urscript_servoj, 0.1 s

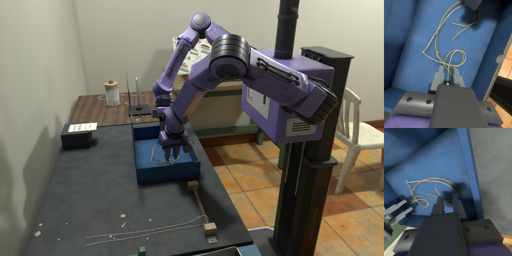R joints 137 43 15 116 -32 -35 36, 450 -220 43, 6 37 -93, -14 -92 -38, 24. L joints 123 5 41 106 -45 -25 -6, 443 -42 43, 8 -36 -93, -98 -21 0, 22. Torso joints 714. Base. Camera 560 968 626, -18 -89 -42, -98 19 0
servoj([2.3908, 0.7490, 0.2554, 2.0271, -0.5573, -0.6042, 0.6296]) # right
rq_move(190) # right
servoj([2.1512, 0.0913, 0.7109, 1.8458, -0.7831, -0.4440, -0.1116]) # left
rq_move(195) # left
set_torso([0.714])
set_base([0.000, 0.000, 0.0000])

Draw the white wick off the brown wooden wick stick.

servoj([2.5214, 0.8484, 0.2580, 2.0628, -0.4756, -0.7337, 0.6114]) # right
servoj([2.2880, 0.1279, 0.7373, 1.9037, -0.6888, -0.5498, -0.0021]) # left
set_base([0.000, 0.000, -0.0001])
